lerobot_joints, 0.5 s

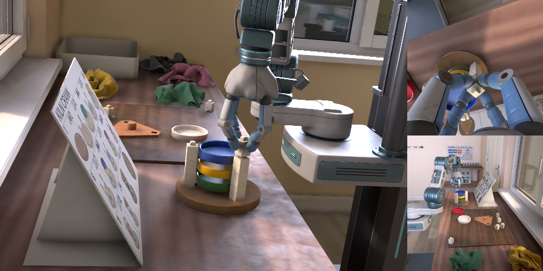R joints 5 -74 30 70 0 80 42, 389 406 152, 0 0 -100, 89 46 0, 22, tips 0 -18 158, 20 0 158, 0 23 157, -21 0 157. Torso joints 465. Camera 650 1476 509, -15 -94 -31, -99 13 9
{"j1.pos": 5.1, "j2.pos": -73.9, "j3.pos": 30.0, "j4.pos": 69.6, "j5.pos": 0.1, "j6.pos": 80.3, "j7.pos": 41.5, "grip.pos": 14, "thumb_x.pos": 0.0, "thumb_y.pos": -18.2, "thumb_z.pos": 157.8, "index_x.pos": 20.3, "index_y.pos": 0.0, "index_z.pos": 157.7, "middle_x.pos": 0.0, "middle_y.pos": 23.2, "middle_z.pos": 157.5, "ring_x.pos": -21.1, "ring_y.pos": 0.0, "ring_z.pos": 157.4, "t1.pos": 465.3}

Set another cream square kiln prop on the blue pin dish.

{"j1.pos": 9.3, "j2.pos": -72.0, "j3.pos": 24.6, "j4.pos": 71.0, "j5.pos": 0.2, "j6.pos": 84.1, "j7.pos": 36.0, "grip.pos": 32, "thumb_x.pos": 0.0, "thumb_y.pos": -35.4, "thumb_z.pos": 157.6, "index_x.pos": 35.4, "index_y.pos": 0.0, "index_z.pos": 157.5, "middle_x.pos": 0.0, "middle_y.pos": 34.9, "middle_z.pos": 157.3, "ring_x.pos": -35.1, "ring_y.pos": 0.0, "ring_z.pos": 157.1, "t1.pos": 465.3}
